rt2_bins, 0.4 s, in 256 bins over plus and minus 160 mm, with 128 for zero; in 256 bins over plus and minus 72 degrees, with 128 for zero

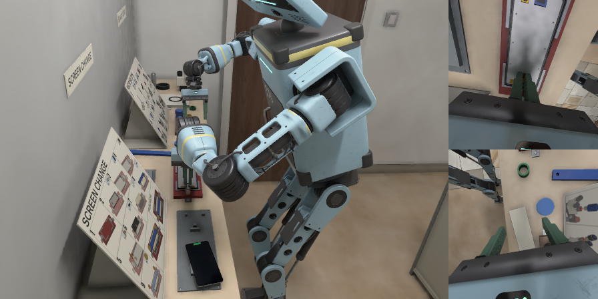R 333 -361 882, -3 35 -94, 99 12 1, 76. L 384 16 802, 0 1 -100, -100 6 0, 6. Base. Camera 437 1093 1518, -14 -87 -48, -99 13 6

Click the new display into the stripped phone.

0 128 128 128 128 128 128 80 127 174 165 127 120 130 129 128 128 128
